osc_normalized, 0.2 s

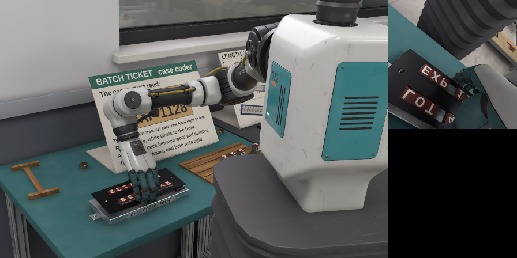R 264 -378 40, 7 -11 -99, -50 85 -13, 86, tips 15 -4 125, 21 97 125, 4 98 126, -13 98 122, -28 93 108. Base. Camera 343 640 637, -19 -90 -38, -98 18 5

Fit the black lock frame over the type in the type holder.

[0.001, 0.000, -0.013, 0.049, 0.036, -0.002, -0.48, 0.000, 0.000, 0.000, 0.000, 0.000, 0.000, 0.000, 0.000, 0.000, 0.000, 0.000, 0.000, 0.000, 0.000, 0.000, 0.000, 0.000, 0.000]
